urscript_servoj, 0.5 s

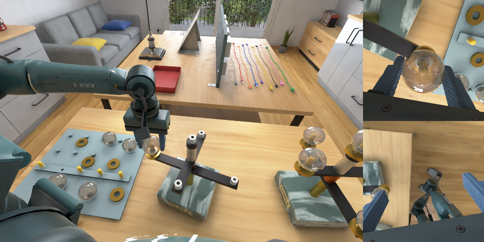R joints 155 86 -128 109 -76 115 -103, 330 -441 371, -1 -1 -100, -78 -62 1, 110. L joints 93 69 -101 124 -93 83 -105, 364 278 176, -1 0 -100, -34 94 0, 55. Torso joints 447. Base. Head 28 42. Camera 103 39 582, 66 35 -67, 47 -88 0
servoj([2.7042, 1.4943, -2.2296, 1.9083, -1.3333, 2.0035, -1.8030]) # right
rq_move(0) # right
servoj([1.6172, 1.2021, -1.7597, 2.1620, -1.6298, 1.4435, -1.8279]) # left
rq_move(127) # left
set_torso([0.447])
set_base([0.000, 0.000, 0.0000])
set_head([0.4875, 0.7347])

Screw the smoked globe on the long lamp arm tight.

servoj([1.6145, 1.2019, -1.7569, 2.1618, -1.6305, 1.4450, -1.9062]) # left
rq_move(140) # left
set_base([0.000, 0.000, -0.0001])
